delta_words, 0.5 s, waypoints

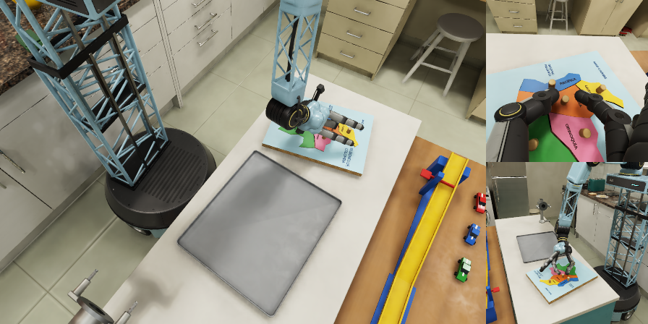R 299 835 713, 64 62 45, 66 -15 -73, 25, tips 0 -25 176, 30 122 159, 0 23 178, -30 123 159. Camera 1698, 0 85 53, 100 0 0

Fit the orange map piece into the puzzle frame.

R left 30 up 90 away 10 tipaway 0 open 21t500488500i500503498m500511500r500504497
